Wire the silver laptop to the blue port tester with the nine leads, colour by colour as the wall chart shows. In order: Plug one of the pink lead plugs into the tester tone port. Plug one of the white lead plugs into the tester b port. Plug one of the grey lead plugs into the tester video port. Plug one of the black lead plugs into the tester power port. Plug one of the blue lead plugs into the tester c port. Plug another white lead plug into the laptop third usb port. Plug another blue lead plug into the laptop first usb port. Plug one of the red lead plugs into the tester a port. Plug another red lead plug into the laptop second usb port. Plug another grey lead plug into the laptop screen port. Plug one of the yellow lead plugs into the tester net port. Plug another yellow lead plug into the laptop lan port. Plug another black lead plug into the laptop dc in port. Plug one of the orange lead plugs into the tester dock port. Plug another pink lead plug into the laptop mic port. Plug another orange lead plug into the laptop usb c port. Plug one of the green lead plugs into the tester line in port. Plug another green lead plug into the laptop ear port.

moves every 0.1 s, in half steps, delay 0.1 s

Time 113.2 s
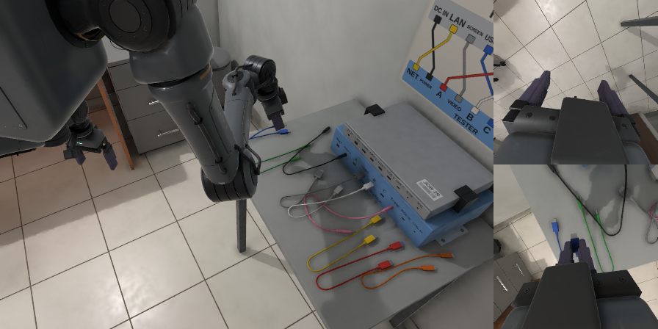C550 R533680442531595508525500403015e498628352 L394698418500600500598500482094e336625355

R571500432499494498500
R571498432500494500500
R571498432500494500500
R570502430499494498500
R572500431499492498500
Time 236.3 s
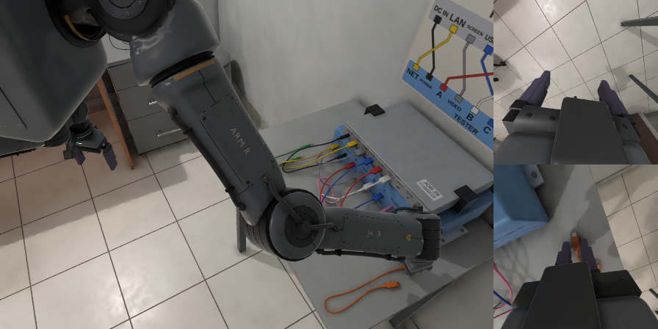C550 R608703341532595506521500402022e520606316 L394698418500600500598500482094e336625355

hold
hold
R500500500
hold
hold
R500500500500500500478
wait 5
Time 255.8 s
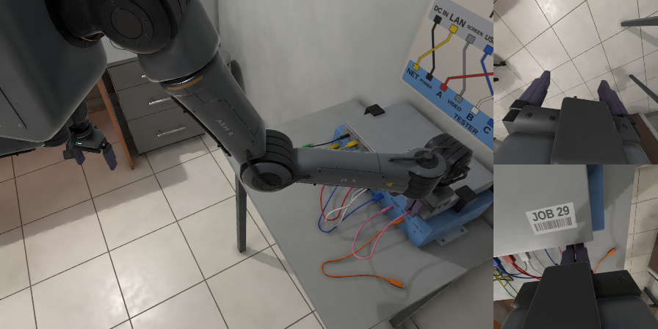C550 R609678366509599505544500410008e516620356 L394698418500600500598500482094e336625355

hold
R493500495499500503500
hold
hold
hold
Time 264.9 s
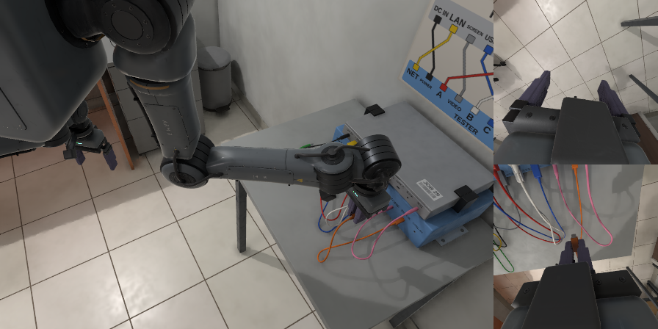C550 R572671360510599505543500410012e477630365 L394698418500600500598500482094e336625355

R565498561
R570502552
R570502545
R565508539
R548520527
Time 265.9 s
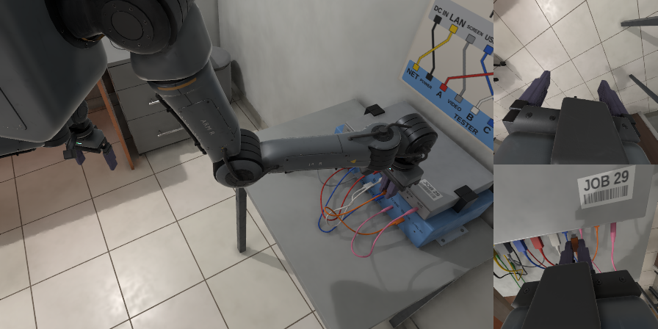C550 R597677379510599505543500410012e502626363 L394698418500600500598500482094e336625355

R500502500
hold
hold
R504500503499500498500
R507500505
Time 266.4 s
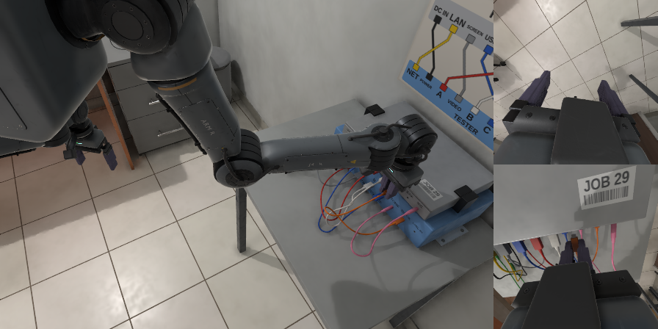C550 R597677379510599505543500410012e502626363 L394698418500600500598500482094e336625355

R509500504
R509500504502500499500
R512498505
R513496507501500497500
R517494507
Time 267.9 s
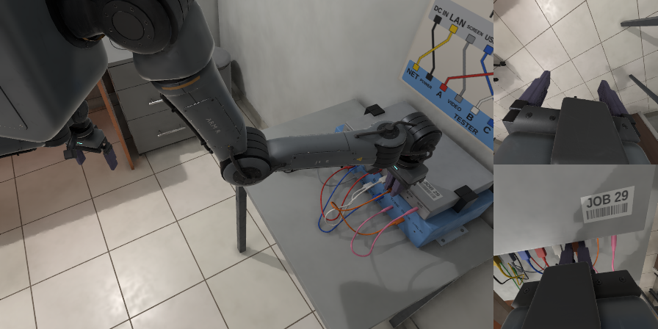C550 R601678381511599505544500410012e505625363 L394698418500600500598500482094e336625355

R495500498499500503500
hold
hold
R494500497500500500510
R494500497500500500508
hold
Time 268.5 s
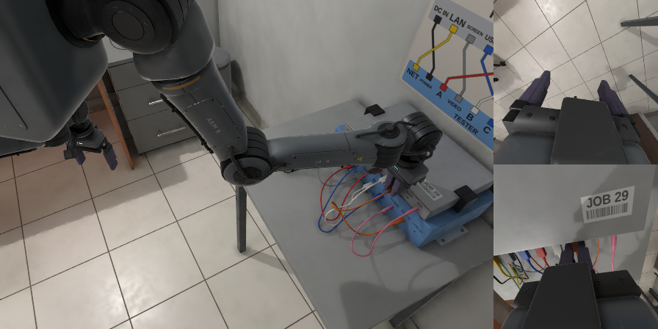C550 R600678381511599505544500410012e505625363 L394698418500600500598500482094e336625355

R496500497
R500490500
R496472497
R487466505
R475472517
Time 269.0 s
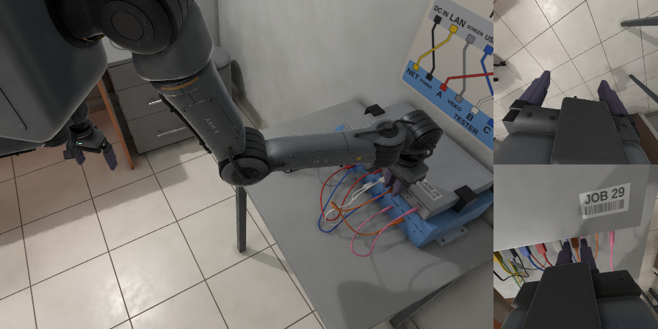C550 R599675380511599505543500410020e504625363 L394698418500600500598500482094e336625355

R458482535501500497500
R443494554502500495500
R433504566503500494500
R430504570503498494500
R428504571503498494500
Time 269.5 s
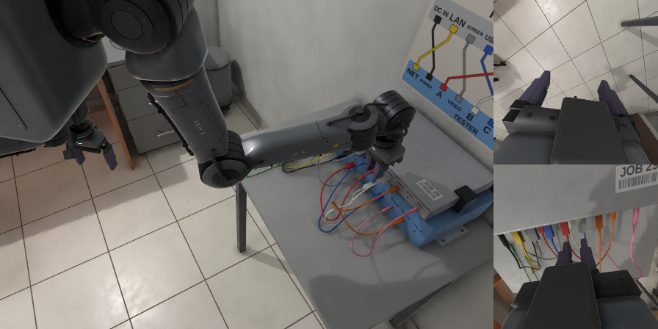C550 R587671392514599507543500410020e492629364 L394698418500600500598500482094e336625355

R429504572504500495500
R429504572504500495500
R431502572503500494500
R428502571503500494500
R430502570503498494500
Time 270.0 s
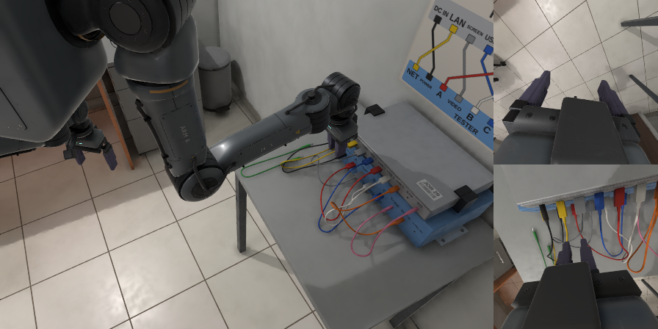C550 R566671412520597510544500410020e481630357 L394698418500600500598500482094e336625355

R431502572504498495500
R433502571504500495500
R438502563503500494500
R449504549
R464502534502498499500
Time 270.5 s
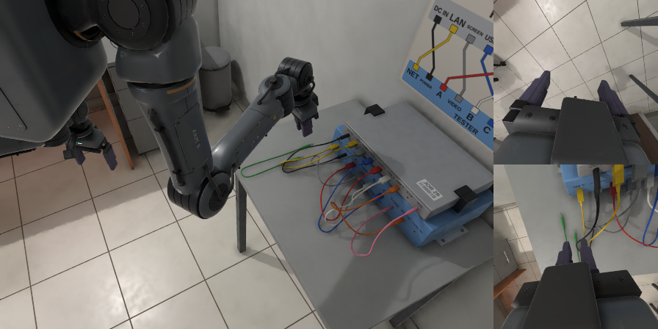C550 R547672431526596512544500410020e486629347 L394698418500600500598500482094e336625355

R477500525502498499500
R489500513
R496500505
hold
hold
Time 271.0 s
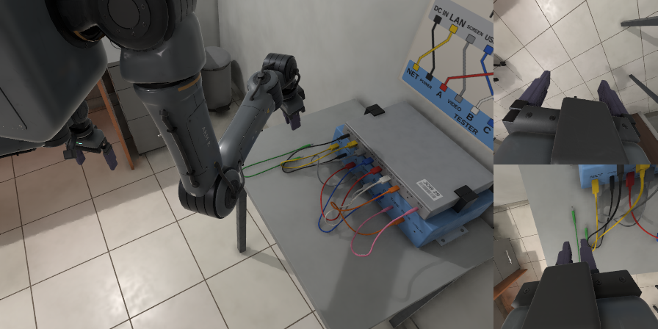C550 R541672436527595513545500411020e490629347 L394698418500600500598500482094e336625355

hold
hold
R512512505500502500497
R523528510502502499497
R536544517
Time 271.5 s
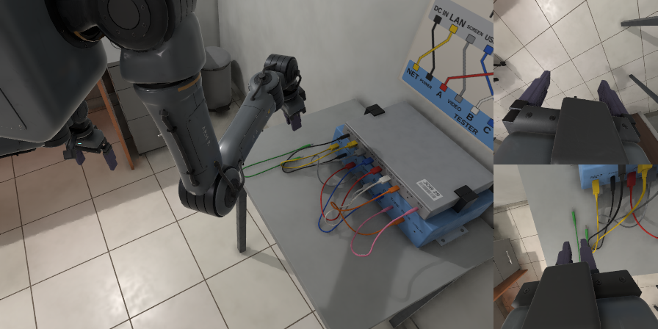C550 R543674437527595513544500410020e490629348 L394698418500600500598500482094e336625355

R542558521501500497500
R546562524501502497500
R545564522501502497500
R532566515
R517566507
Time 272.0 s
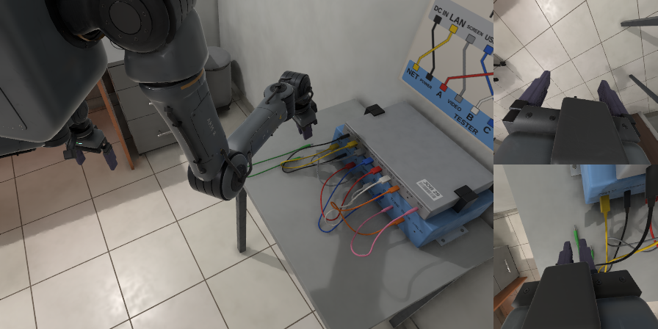C550 R554691443529595514543500410017e493629357 L394698418500600500598500482094e336625355

R505556502
R500544500
R500530500
R500518500
R500510500
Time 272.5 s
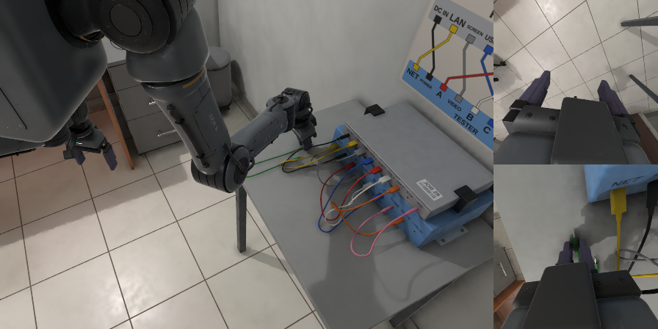C550 R555704444529595514543500410017e494629361 L394698418500600500598500482094e336625355

hold
hold
hold
hold
R499502498500500500483
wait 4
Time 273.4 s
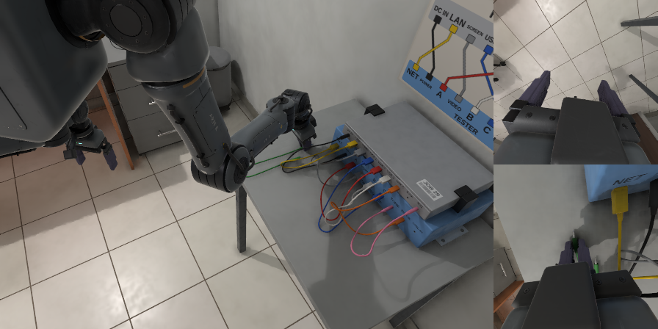C550 R555704444529595514543500410008e494629361 L394698418500600500598500482094e336625355

hold
R500502500e513496495
Re529492487
Re538490483
Re541490483
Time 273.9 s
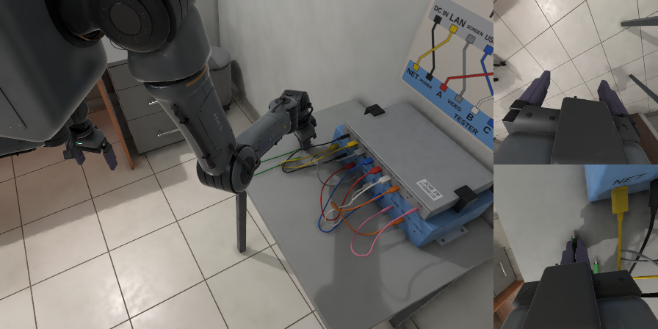C550 R555704444529595514543500410008e497628360 L394698418500600500598500482094e336625355

Re543488487
Re544484489
R501498497e540484491
R498480496e520492487
R488460495
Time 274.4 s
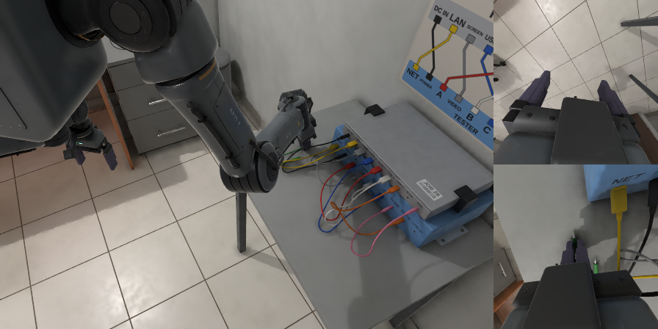C550 R555704443529595514543500410007e508624356 L394698418500600500598500482094e336625355

R463450485
R441446472
R432442461
R436442450
R451448431
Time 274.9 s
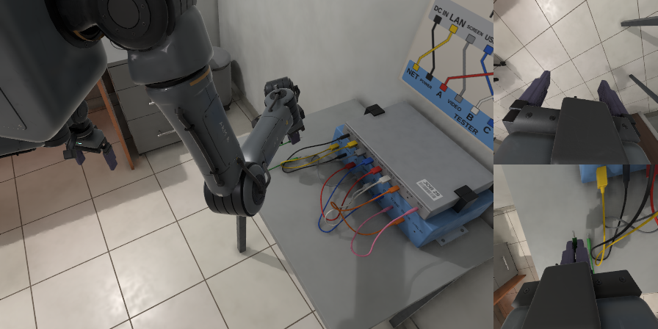C550 R542688436529595515544500410007e502626345 L394698418500600500598500482094e336625355

R467458414
R485472402
R501480398
R508484397
R509488396e424482454
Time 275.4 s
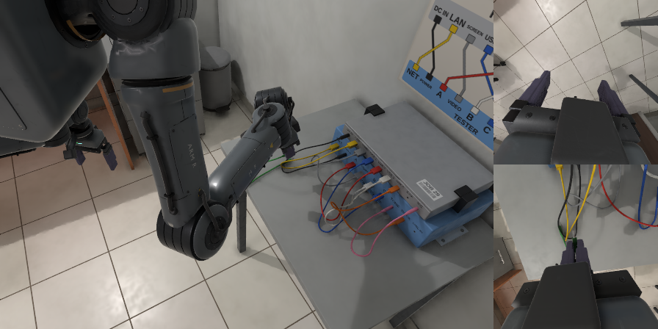C550 R537679411529595514544500410007e485624324 L394698418500600500598500482094e336625355

R517490397
R526492397e430492491
R532496400e449496502
R537498402e472498503
R540500403
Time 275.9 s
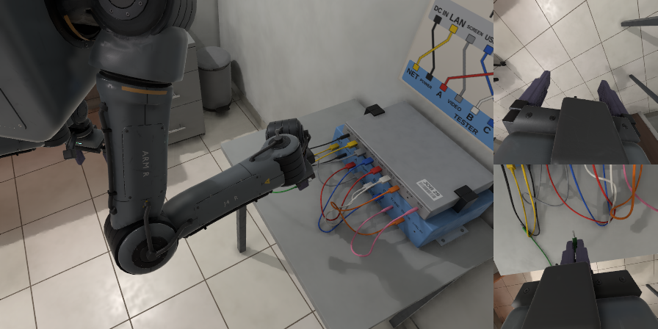C550 R544677382529595514544500410007e465620318 L394698418500600500598500482094e336625355

R542502402
R544502403
R544502403
R545502405
R544502406
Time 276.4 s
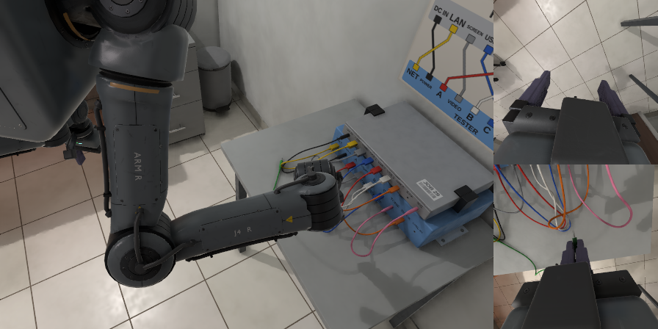C550 R556677355529595514543500410007e467617312 L394698418500600500598500482094e336625355

R543502404
R546502406
R554506413
R564512429
R580522463
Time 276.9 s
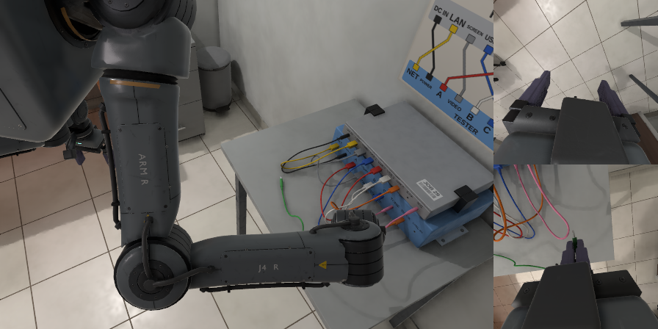C550 R570679329529595514543500410007e476611302 L394698418500600500598500482094e336625355

R589532499
R592536529
R586538545
R579536558
R571530567
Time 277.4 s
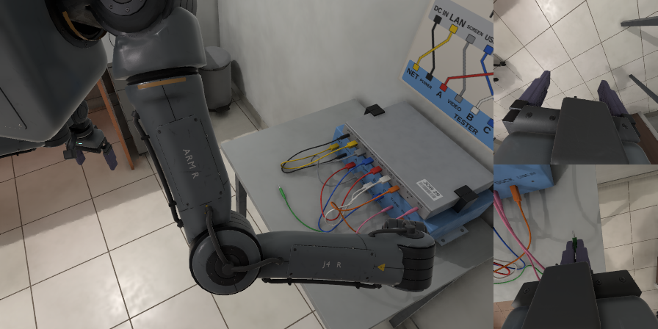C550 R594688333529595515544501410007e499611307 L394698418500600500598500482094e336625355

R557524576
R539518579
R512512568
R497510551
R499510532
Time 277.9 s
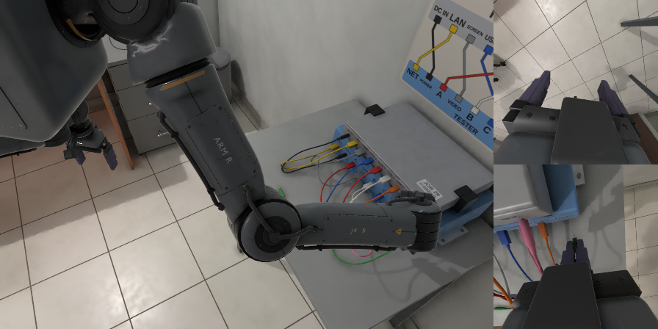C550 R605693353529595514543500410007e513612320 L394698418500600500598500482094e336625355

R508506516
R510502506
hold
hold
hold
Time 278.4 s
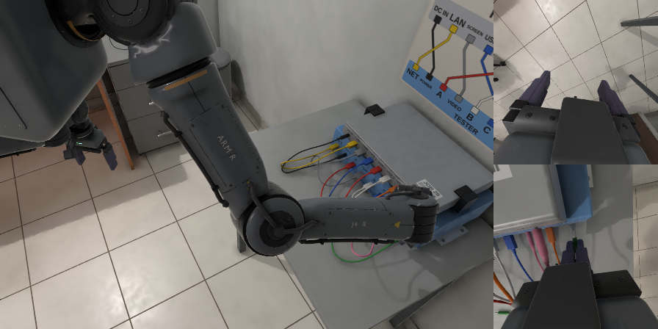C550 R606695356529595514543500410007e514613322 L394698418500600500598500482094e336625355

hold
hold
R505500502
R509500504
R510500506
R510500506
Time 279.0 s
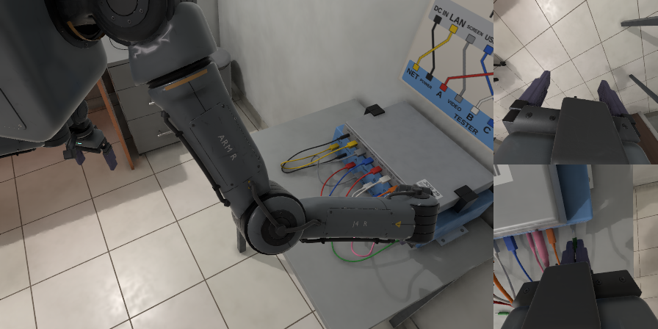C550 R607695357529595514543500410007e515613323 L394698418500600500598500482094e336625355

R514498506
R520496508501500497500
R522494511
R525490514502500495500
R530490514
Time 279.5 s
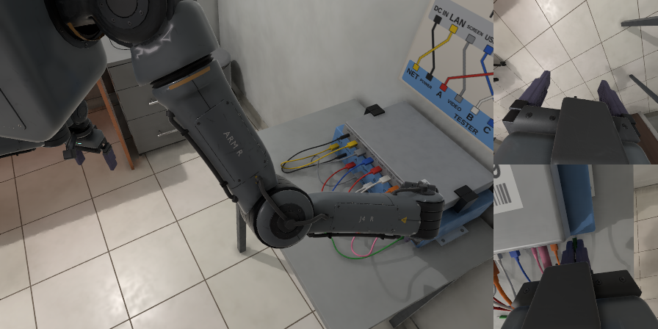C550 R610695358529595514544500410007e519612325 L394698418500600500598500482094e336625355

R527488513
R527488513
R518490509
R506494503503500496500
R496500497500500500500
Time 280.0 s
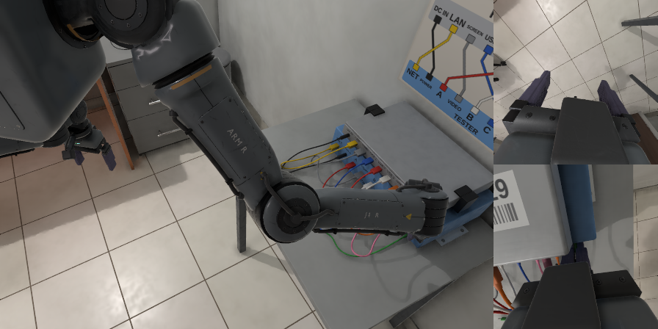C550 R612695359529595514544500410007e521611327 L393698417500600500598500482094e336625355

R493502495
R491502496
R491502496499500503500
hold
hold
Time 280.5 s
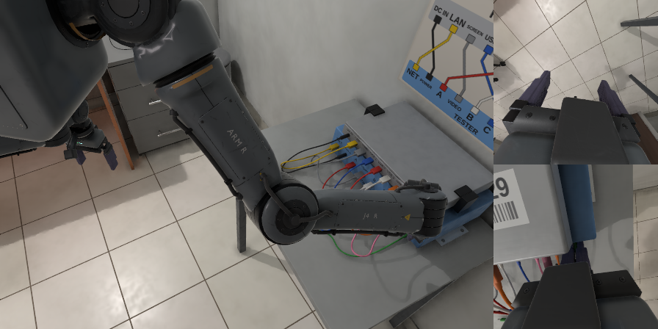C550 R612695359530594514544500410007e520611326 L394698418500600500598500482094e336625355

hold
R491504496499500503510
R491504496499500503506
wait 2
R496500497500500500500
hold
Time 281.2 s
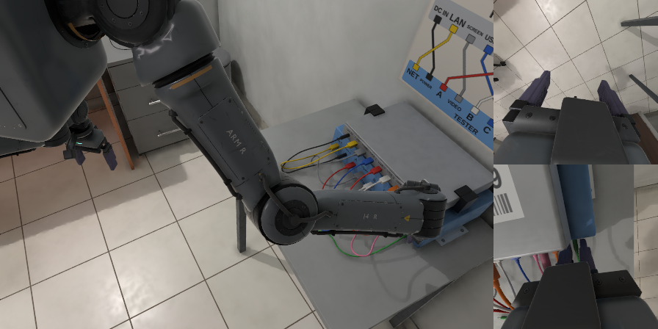C550 R611695359529595514544500410017e520612326 L394698418500600500598500482094e336625355

hold
hold
R492494497
R479484490
R471468483
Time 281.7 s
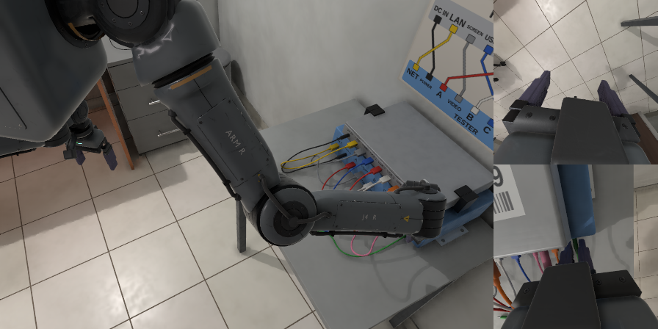C550 R610694358529595514544500410013e519612325 L394698418500600500598500482094e336625355

R469450484
R478436491e477506485
R487430497e491504496
R491438505500498500500
R488456508498496501500
